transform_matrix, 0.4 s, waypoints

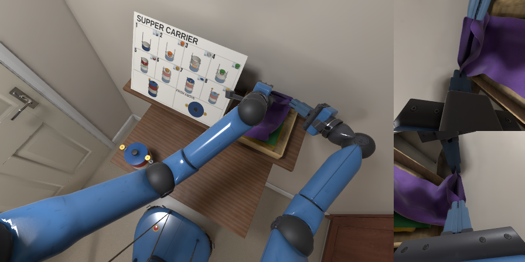R 779 -200 458, 49 81 -31, 53 0 85, 2. L 776 -79 464, 84 -4 -54, -54 -1 -84, 2. Base. Camera 293 -52 1037, 36 17 -92, 47 -88 2
right matrix: -0.691 0.529 0.493 0.779 0.581 0.001 0.814 -0.200 0.430 0.849 -0.308 0.458; gripper: 0.002
left matrix: -0.033 -0.543 0.839 0.776 -0.999 -0.006 -0.043 -0.079 0.029 -0.840 -0.542 0.464; gripper: 0.002
base: 0.000 0.000 0.000

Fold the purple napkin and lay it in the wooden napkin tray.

right matrix: -0.675 0.540 0.503 0.772 0.597 -0.001 0.802 -0.200 0.433 0.842 -0.322 0.440; gripper: 0.003
left matrix: -0.030 -0.543 0.839 0.769 -0.999 -0.006 -0.040 -0.079 0.027 -0.840 -0.542 0.445; gripper: 0.003
base: 0.000 0.001 0.000
